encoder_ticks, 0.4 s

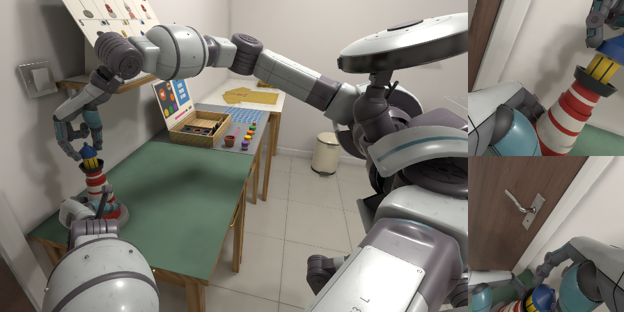R joints 145 15 -96 81 85 -64 42, 850 152 1047, -1 -1 -100, 88 47 -1, 5, tips -2 42 152, 44 79 154, 9 55 87. L joints 120 60 -99 103 64 -11 91, 850 161 870, 15 -85 -50, -99 -17 -2, 65, tips 25 -15 153, 31 -98 154, 6 -102 154. Torso joints 284. Base. Camera 358 620 1359, 19 -85 -49, -97 -23 3
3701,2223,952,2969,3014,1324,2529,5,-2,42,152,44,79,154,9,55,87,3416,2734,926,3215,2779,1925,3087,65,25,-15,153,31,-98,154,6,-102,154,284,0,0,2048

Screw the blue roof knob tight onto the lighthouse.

3699,2221,952,2965,3014,1324,2526,0,14,50,152,37,69,151,9,55,86,3414,2730,919,3210,2785,1923,3086,50,23,-43,149,29,-80,151,6,-92,153,283,0,0,2048
